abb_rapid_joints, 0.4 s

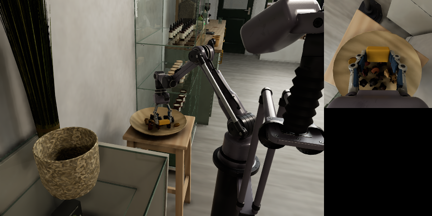R joints 45 53 130 4 109 14, 360 -336 822, -18 28 -94, 85 53 -1, 59. Camera 102 781 1464, 21 -87 -44, -97 -24 3
MoveAbsJ [44.9,52.7,129.7,4.1,109.1,14.2], vmax, fine, tool0;
g_MoveTo 58.7;

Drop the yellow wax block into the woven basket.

MoveAbsJ [44.3,48.2,125.7,4.3,109.1,14.8], vmax, fine, tool0;
g_MoveTo 49.4;
